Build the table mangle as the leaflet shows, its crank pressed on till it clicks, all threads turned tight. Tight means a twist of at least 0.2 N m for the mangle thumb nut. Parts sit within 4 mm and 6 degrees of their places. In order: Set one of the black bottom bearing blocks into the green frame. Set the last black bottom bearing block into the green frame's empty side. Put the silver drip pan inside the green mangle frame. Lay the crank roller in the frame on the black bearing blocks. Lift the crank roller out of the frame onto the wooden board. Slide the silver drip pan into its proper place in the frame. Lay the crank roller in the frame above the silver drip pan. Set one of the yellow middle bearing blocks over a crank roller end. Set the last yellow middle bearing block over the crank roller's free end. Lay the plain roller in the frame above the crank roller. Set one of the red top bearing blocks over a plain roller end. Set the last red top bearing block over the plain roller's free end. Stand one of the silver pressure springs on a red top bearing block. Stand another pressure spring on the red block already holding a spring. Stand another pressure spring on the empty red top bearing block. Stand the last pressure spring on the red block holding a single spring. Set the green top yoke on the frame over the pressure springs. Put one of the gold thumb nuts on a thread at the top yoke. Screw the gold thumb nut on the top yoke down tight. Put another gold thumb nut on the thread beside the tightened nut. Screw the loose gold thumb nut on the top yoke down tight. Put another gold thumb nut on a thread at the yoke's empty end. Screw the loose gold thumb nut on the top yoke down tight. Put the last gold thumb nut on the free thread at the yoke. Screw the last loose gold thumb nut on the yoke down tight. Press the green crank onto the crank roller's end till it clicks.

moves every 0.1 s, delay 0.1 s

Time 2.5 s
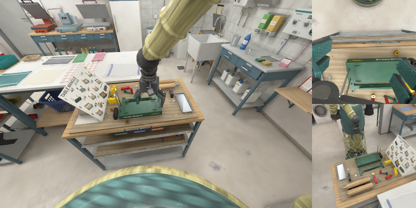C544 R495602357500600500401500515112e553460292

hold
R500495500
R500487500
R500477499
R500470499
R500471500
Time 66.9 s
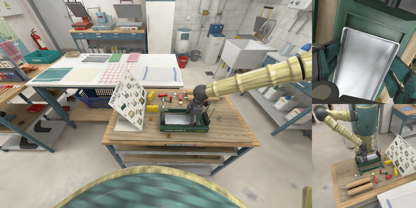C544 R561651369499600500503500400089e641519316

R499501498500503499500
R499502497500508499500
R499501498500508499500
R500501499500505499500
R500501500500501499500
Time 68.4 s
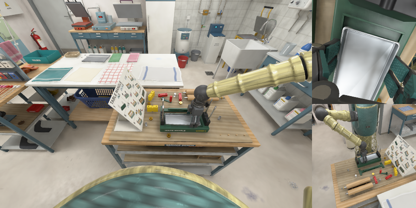C544 R562651369499600500501500400089e641518315

R500502496499500499500
R500502495
R500501494
R500502495
R500502496499501499500
R500502498499502499500
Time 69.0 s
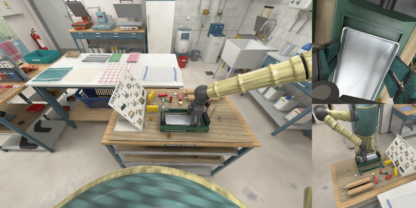C545 R562651368499600500501500400089e641518315

R500502500
R500502502
R500502503499499499500
R500502502500497499500
hold
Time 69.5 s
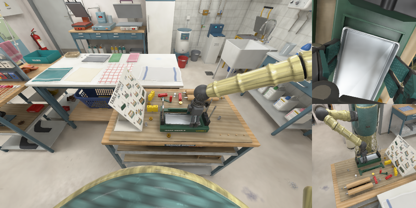C544 R562651369499600500501500400089e640518316

R500501500
R500501500499501499500
R500501500499502499500
R499502499
R500502498
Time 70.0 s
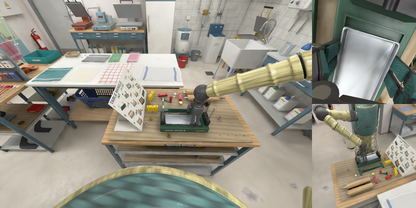C544 R562651369499600500501500400089e640517316

R500501498
R499501498
R498502498
hold
R498502498
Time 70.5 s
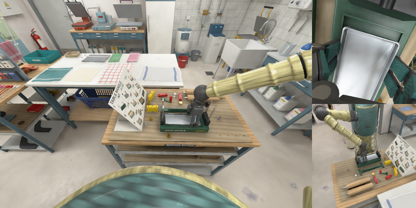C544 R562651369499600500500500400089e639517316

R498501497
R497502497
hold
R497502497
hold
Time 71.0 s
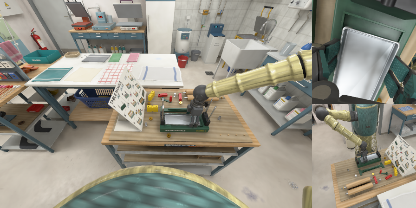C544 R561651368499600500501500400089e639517316

hold
hold
R500499500500500500500
hold
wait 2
R499500500500500500515
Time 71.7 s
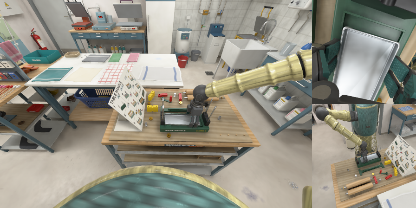C544 R561651368499600500501500400089e639517316

hold
hold
hold
hold
hold
R499491499500501500500
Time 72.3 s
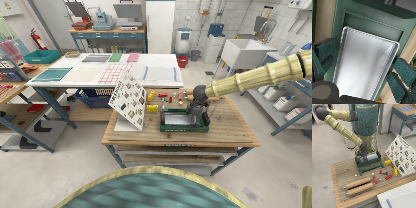C544 R561651368499600500501500400104e639517316

R499481499
R504472508
R509469520e506494489
R515478533e506503496
R520490542e503509504
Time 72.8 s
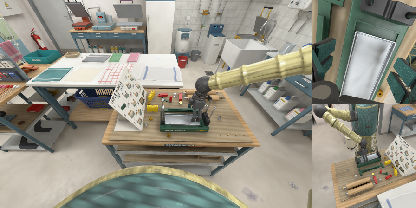C544 R563639374500600500500500400104e640513312

R523496547e501513509
R523497547e499514511
R525496545e499514510
R528497542500500499500e499513509
R531496541e500513508
